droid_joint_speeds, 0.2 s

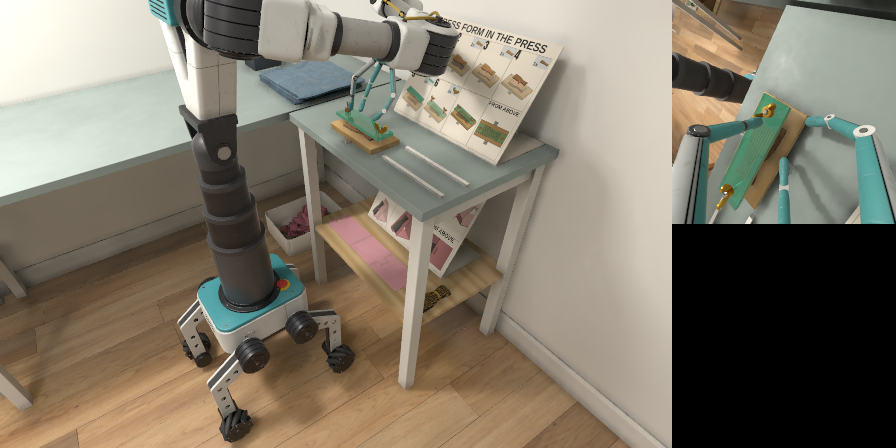R joints 77 17 -80 89 102 -101 79, 476 30 845, -48 5 -88, 87 -9 -48, 75, tips 0 -43 199, 38 22 199, -38 22 199. Torso joints 326. Base. Camera -246 -922 1382, 41 65 -63, 82 -57 -5

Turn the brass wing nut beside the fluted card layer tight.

[0.02, -0.02, -0.07, 0.08, 0.04, 0.09, 0.10, 0.55, 0.000, -0.006, 0.000, 0.000, 0.000, 0.000, 0.000, 0.000, 0.000, 0.004, 0.000, 0.000, 0.00]
